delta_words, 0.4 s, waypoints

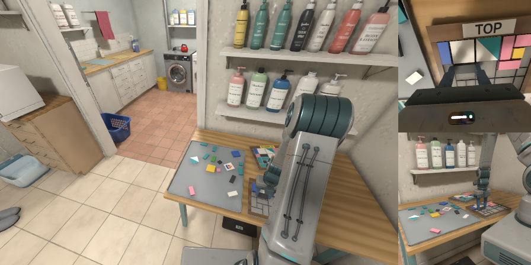R 322 715 395, 0 100 1, 96 0 -28, 49. Base. Camera 749, 0 62 78, 100 0 0

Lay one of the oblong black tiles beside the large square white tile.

R down 4 close 3 B500500500
